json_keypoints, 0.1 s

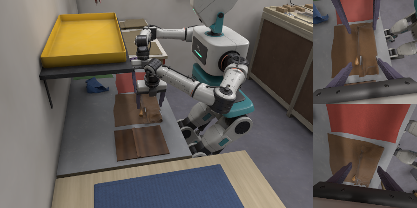R 449 43 68, 1 34 -94, -100 2 0, 98. L 458 196 75, 0 -34 -94, -100 2 0, 99. Base. Camera 657 1172 756, -19 -80 -56, -97 22 1
{"right": {"points": [447.6, 1.4, 180.4, 507.6, 41.5, 67.7, 389.4, 43.8, 67.6]}, "left": {"points": [458.8, 237.3, 187.3, 398.9, 197.3, 74.4, 517.9, 195.0, 74.8]}, "base": [0.0, 0.0, 0.000]}

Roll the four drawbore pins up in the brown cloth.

{"right": {"points": [440.2, 4.1, 178.2, 504.8, 44.1, 65.5, 377.3, 46.6, 65.5]}, "left": {"points": [453.5, 226.8, 182.9, 387.0, 186.8, 70.0, 519.4, 184.3, 70.5]}}
